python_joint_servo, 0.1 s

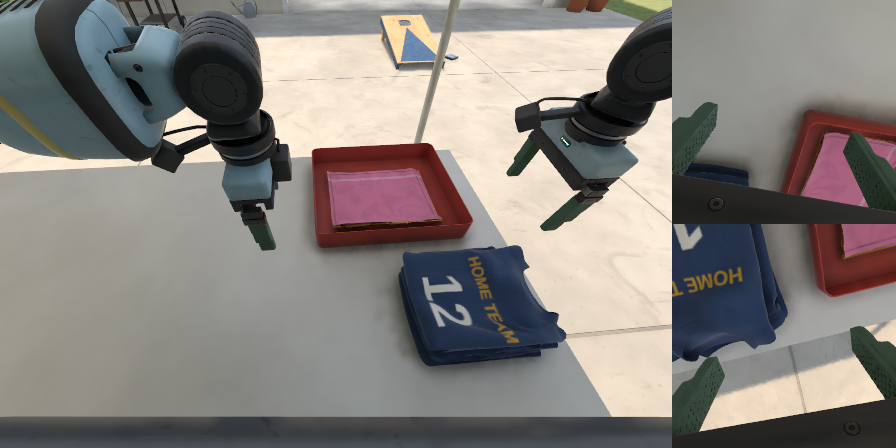R joints 121 59 -83 106 91 -96 -48, 503 -318 231, 10 0 -100, 99 9 10, 104. L joints 128 31 -91 110 96 -91 -6, 467 102 230, 10 0 -99, 99 9 10, 104. Torso joints 410. Base. Head 0 50. Camera 189 0 531, 64 0 -77, 0 -100 0
right.servo_j([2.109, 1.032, -1.443, 1.854, 1.597, -1.678, -0.841])
right.gripper.move(0.104)
left.servo_j([2.237, 0.538, -1.585, 1.911, 1.669, -1.582, -0.109])
left.gripper.move(0.104)
torso.move(0.410)
base.move(0.000, 0.000, 0.000)
head.move(0.000, 0.873)

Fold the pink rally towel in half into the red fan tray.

right.servo_j([2.163, 1.067, -1.474, 1.908, 1.641, -1.690, -0.818])
right.gripper.move(0.108)
left.servo_j([2.254, 0.601, -1.564, 1.993, 1.705, -1.605, -0.088])
left.gripper.move(0.108)
torso.move(0.406)
